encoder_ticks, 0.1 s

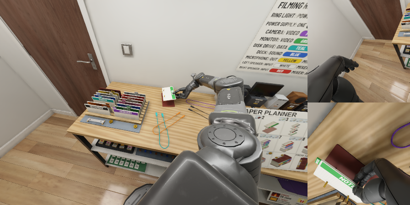R joints 64 78 -92 39 -26 74 -106, 410 -629 77, 65 73 -19, -13 -14 -98, 0, tips 15 40 124, 23 54 125, 6 54 125, -10 43 55, -22 42 51. L joints 32 119 19 117 121 -86 33, 271 339 477, 0 0 -100, -100 0 0, 96, tips 15 12 123, 21 -106 124, 4 -106 125, -13 -107 122, -28 -104 102. Torso joints 309. Base. Head -44 42. Camera 64 -59 585, 52 -51 -69, -69 -72 2
2771,2939,1003,2495,1750,2895,839,0,15,40,124,23,54,125,6,54,125,-10,43,55,-22,42,51,2410,3404,2268,3382,3421,1067,2422,96,15,12,123,21,-106,124,4,-106,125,-13,-107,122,-28,-104,102,309,0,0,2048,1550,2527

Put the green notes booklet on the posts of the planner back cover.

2773,2935,993,2511,1713,2862,856,0,18,56,118,22,45,122,5,48,122,-10,44,55,-22,42,51,2410,3404,2268,3382,3421,1067,2422,96,15,12,123,21,-106,124,4,-106,125,-13,-107,122,-28,-104,102,309,0,0,2048,1550,2527
